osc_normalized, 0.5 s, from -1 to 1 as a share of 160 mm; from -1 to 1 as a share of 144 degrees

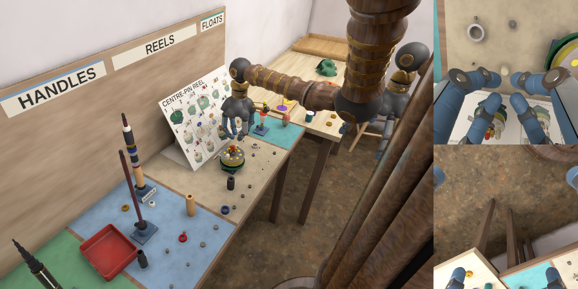R 506 7 185, 0 0 -100, 0 100 0, 195, tips 0 -110 179, 109 0 179, 0 109 179, -109 0 179. L 497 502 82, -1 -1 -100, -77 -63 1, 24, tips 0 22 179, 22 0 179, 0 -22 179, -22 0 179. Base. Camera -391 301 764, 74 24 -63, 31 -95 0

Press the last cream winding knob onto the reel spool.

[-0.002, 0.002, 0.001, 0.000, 0.000, 0.000, -1.00, 0.000, 0.000, 0.000, 0.000, 0.000, 0.000, 0.000, 0.000, 0.000, 0.000, 0.000, 0.000, 0.004, -0.001, -0.104, 0.000, 0.000, 0.000, 0.75, 0.000, 0.000, 0.000, 0.000, 0.000, 0.000, 0.000, 0.000, 0.000, 0.000, 0.000, 0.000, 0.000, 0.000, 0.000]
